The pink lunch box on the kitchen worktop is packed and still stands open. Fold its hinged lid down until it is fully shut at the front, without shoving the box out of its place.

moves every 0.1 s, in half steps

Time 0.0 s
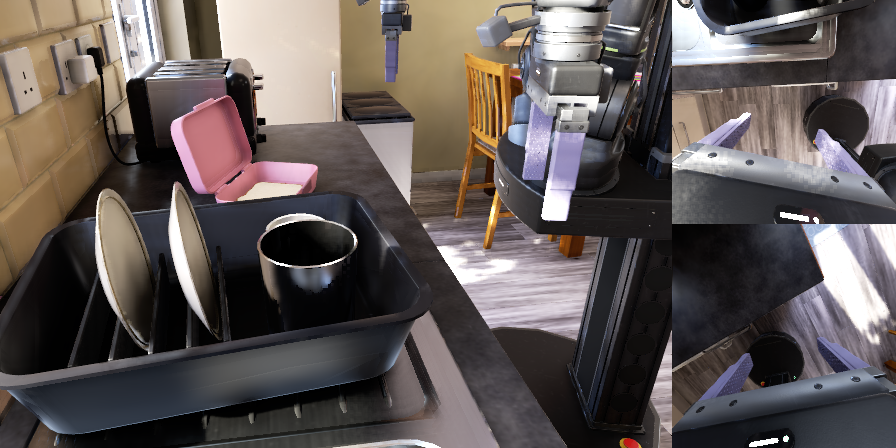C526 R533561584500600500515500599110e615477576 L558561387500600500515500599110e609479452

R502500501 L502498501
L490494511501494503500
L470488525503486503500
L446482542505478504500
L427478554506472506500
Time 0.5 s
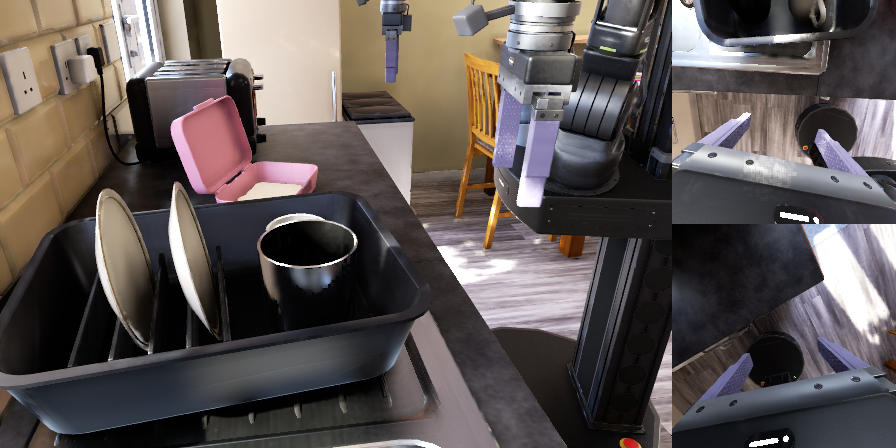C526 R533561584500600500515500599110e615477576 L551559392498600502505498600110e609479452

L419478564507470509500
L416478567509470510500
L416480567510470508500
L418480568508468507500
L418482568507468509500
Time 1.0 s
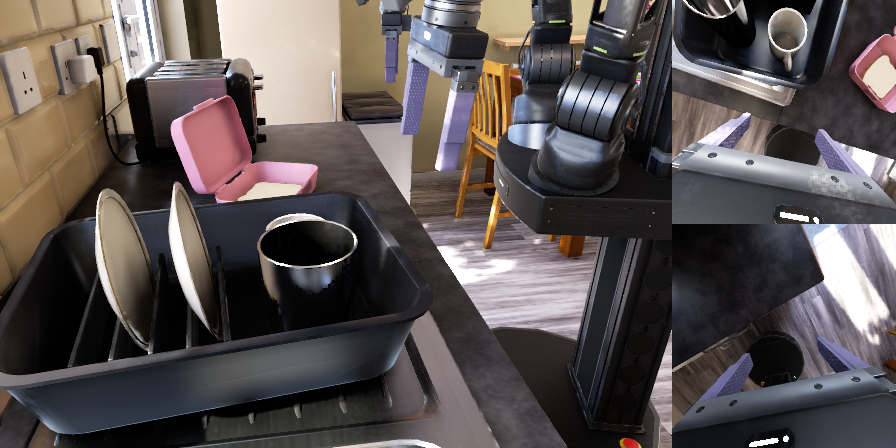C526 R532561584500600500515500599110e615477576 L525553411488599508473489596110e606480449

L418482568507470509500
L418484568507470509500
L420484567507470509500
L420484569509470510500
L418486568509468510460
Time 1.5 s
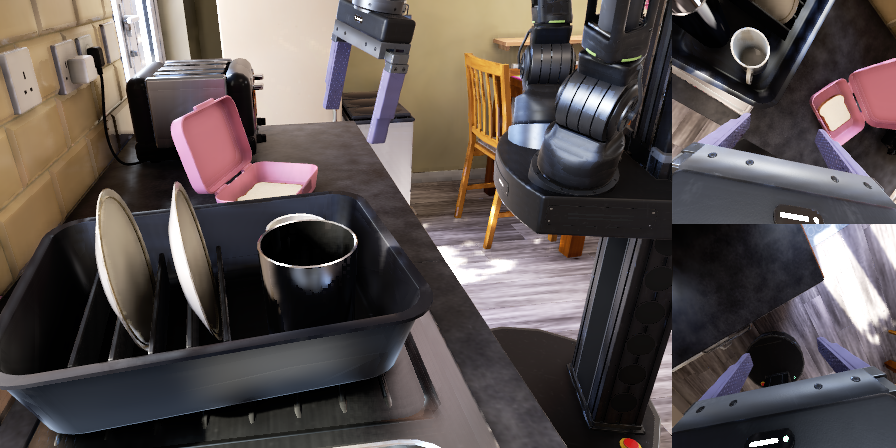C526 R532561584500600500515500599110e615477576 L501549430478597510448480583110e599482445

L419488571508468507500
L419488571507470509500
L420488569507470509500
L422488568507470509500
L420490569507468509500e441526491
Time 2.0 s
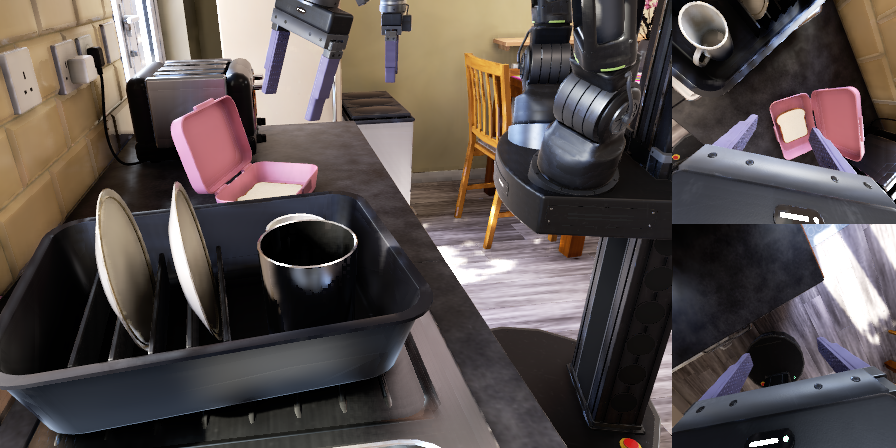C526 R532561584500600500515500599110e615477576 L478547449469595509427471562083e585487440

L419492571507468509500e437530498
L422492569509470510500
L422494569507470509500
L422494569507468509500
L421496571507468511500
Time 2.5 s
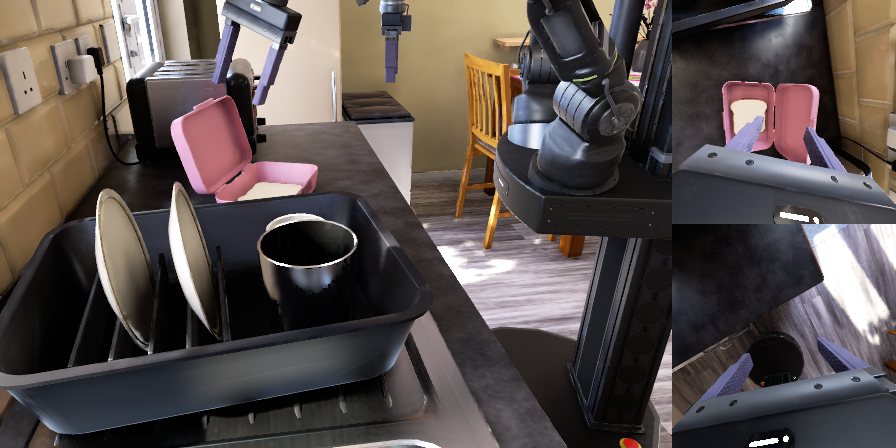C526 R532561584500600500515500599110e615477576 L455545468460592505415461536070e565496445

L431498560505472508500
L447498547505476508500
L469498527504484508500
L490498509
L500496500499498502500
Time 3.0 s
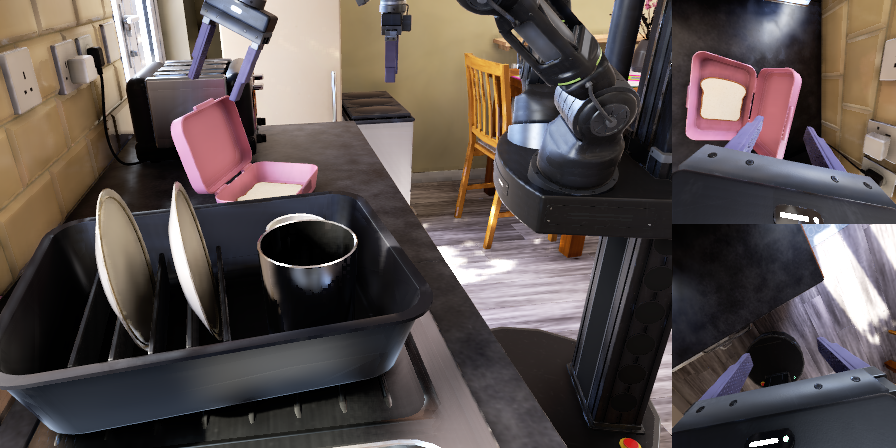C526 R532561584500600500515500599110e615477576 L444546477456590501413456521070e555502455

hold
R502498501
L497512503
L488530509
L478552513
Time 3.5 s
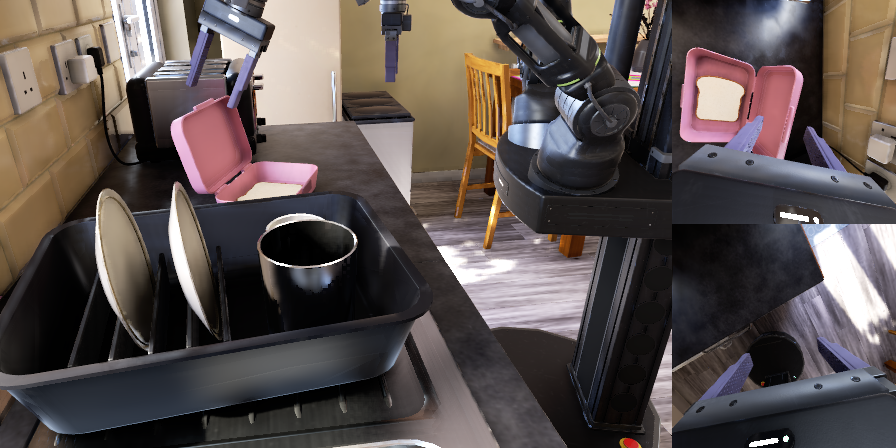C526 R532561584500600500515500599110e615477576 L442550478455590501413456521070e553503455

L469572514
L471576511
L480564508
L499536502
L521502495e512492479
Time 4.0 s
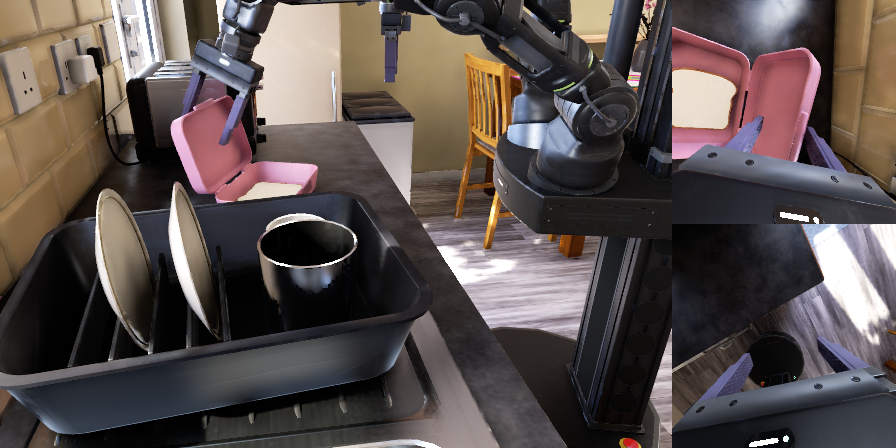C526 R532561584500600500515500599110e615477576 L437566480456590501413456521070e549509456

L537480492502502501500e525478471
L545476489503502499500
L549478488
L551482489503502497500
L555484488
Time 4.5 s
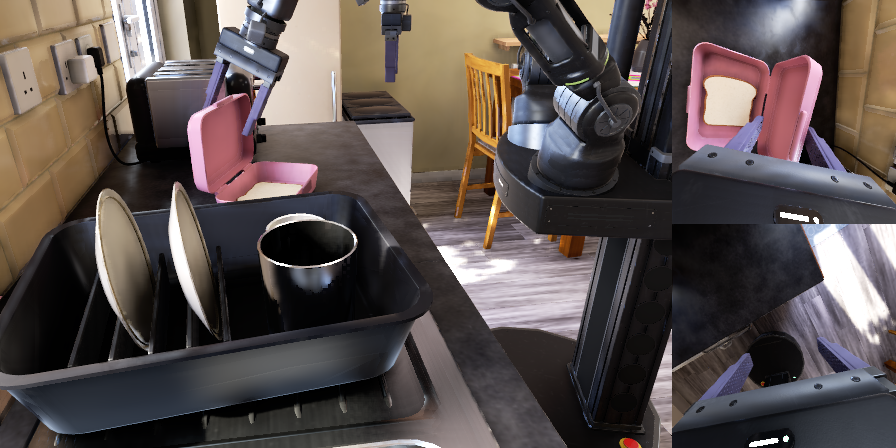C526 R532561584500600500515500599110e615477576 L450561477456590504413457521070e559500449

L559488485501502496500
L560494486503502497500
L560502486
L556518486503500497500
L551538489504502495500
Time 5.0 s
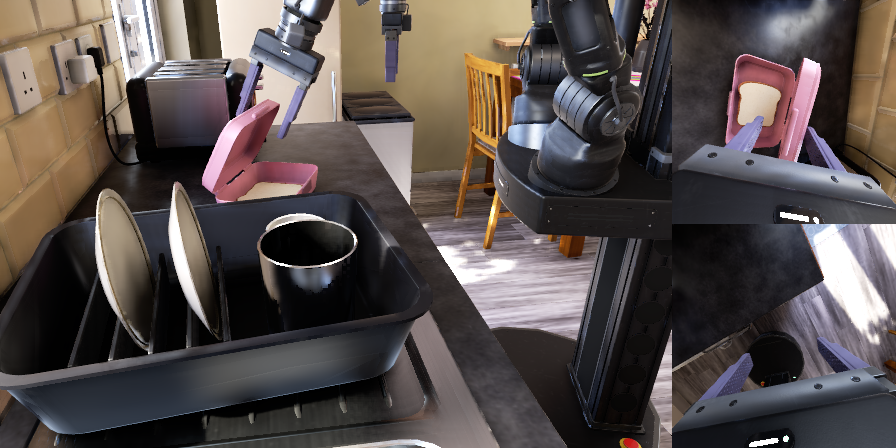C526 R533561584500600500515500599110e615477576 L465563473458591507412458521070e573492444

L545550489
L542552490503502497500
L539546491
L532536493
L535528491501500498500
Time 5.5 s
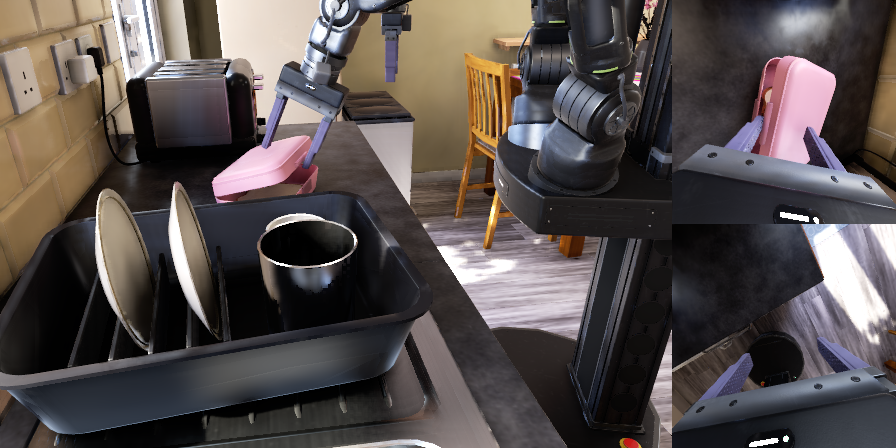C526 R532561584500600500515500599110e615477576 L476576470460591509411459522070e580489442

L545522489
L546520489
L537520492
L525522494
L514522497
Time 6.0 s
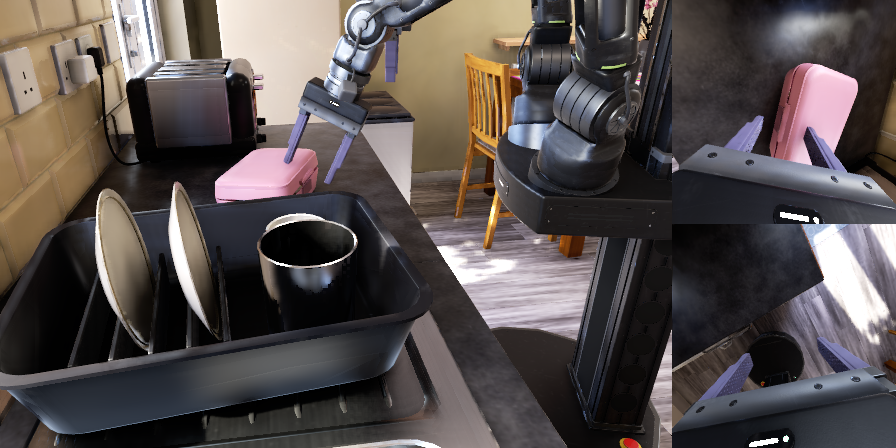C526 R532561584500600500515500599110e615477576 L484582468460591509411459521071e587486443

L506522500
L506528500
L504526499
L504526499
hold
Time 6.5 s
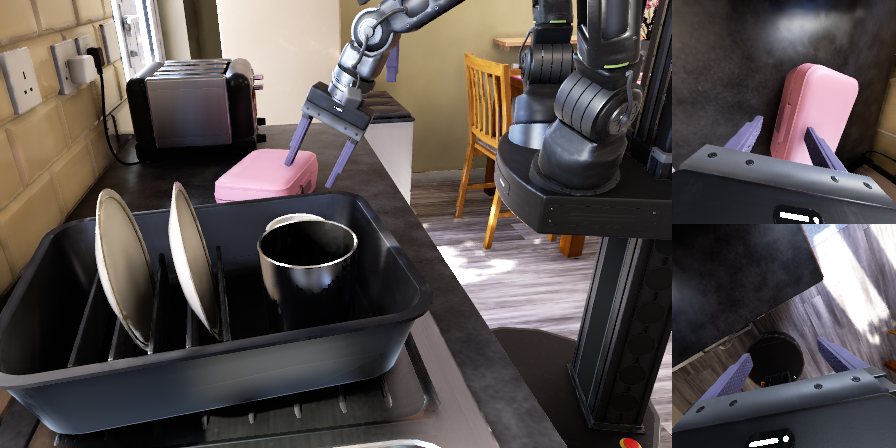C526 R533561584500600500515500599110e615477576 L485583468457590510413455521072e587485443

hold
L507498498500500489538
L509468499
L509432499
L515408499
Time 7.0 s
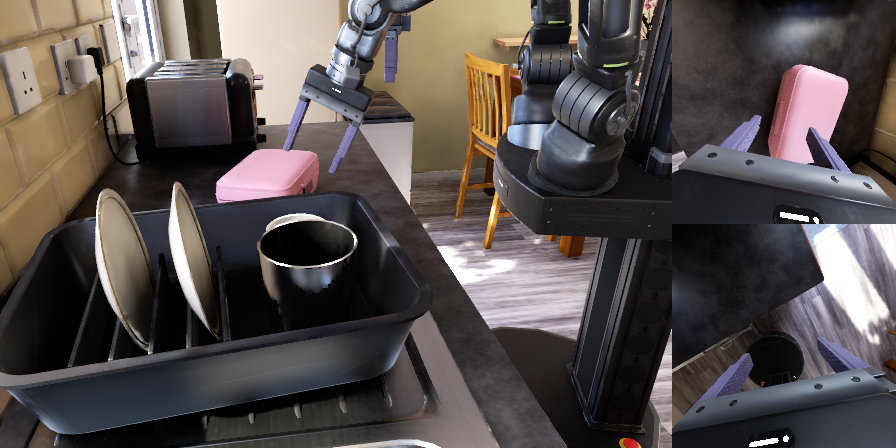C526 R532561584500600500515500599110e615477576 L486573468460591510411459521083e591484444

L518410498498502499500
L516424497
L511446498
L507464498
L505482498
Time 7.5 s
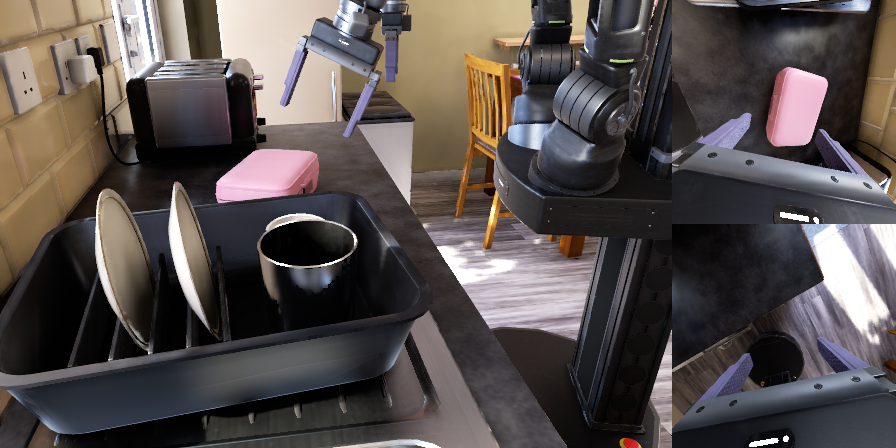C526 R532561584500600500515500599110e615477576 L489557467460591509411459522110e598481447

L504494499
hold
hold
hold
hold
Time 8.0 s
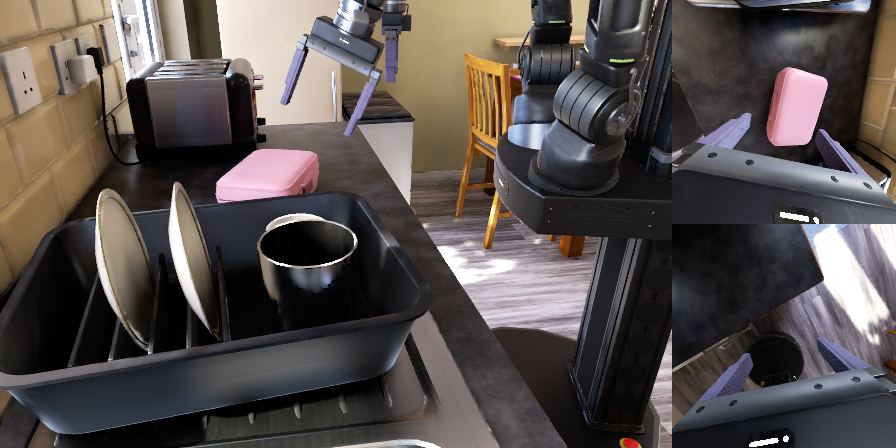C526 R532561584500600500515500599110e615477576 L489557467460591509411459522110e598481447

hold
L504498501
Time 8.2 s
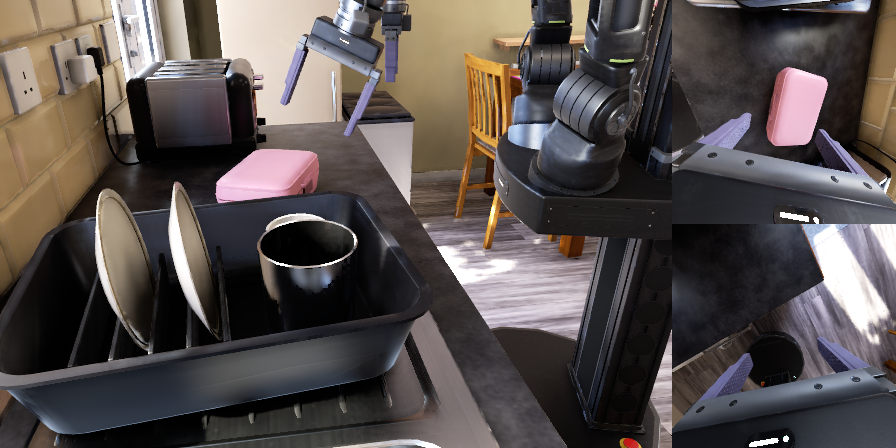C526 R532561584500600500515500599110e615477576 L489557467460591509411459522110e598481447

hold
hold
hold
hold
hold
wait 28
done
